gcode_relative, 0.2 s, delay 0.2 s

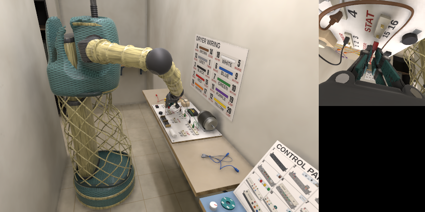R 559 -43 925, -17 68 -71, -97 -25 0, 11. Base. Camera 442 -1426 1589, 3 89 -45, 100 -2 3

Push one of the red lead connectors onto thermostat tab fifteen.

G91 G1 X0.0 Y0.0 Z0.0 A0.0 B0.0 C0.0 S8.8
